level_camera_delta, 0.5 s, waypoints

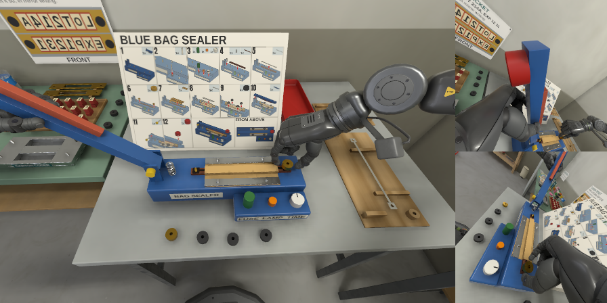R 142 356 264, -1 100 0, -98 -1 20, 18, tips 15 24 124, 15 70 126, 7 43 74, -10 40 66, -21 39 59. L -292 204 247, 98 17 4, 4 0 -100, 16, tips 15 -25 124, 15 -66 126, 6 -45 62, -10 -43 55, -22 -41 51. Base. Head -4 40. Camera 447, 1 77 64, 100 -1 0

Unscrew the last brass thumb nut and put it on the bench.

R500501501500480500488t500507500i501489500m500500500r500500499l500500499 L500499499500500500485t503485496i502516496m500500500r500500500l500500500 B500500500
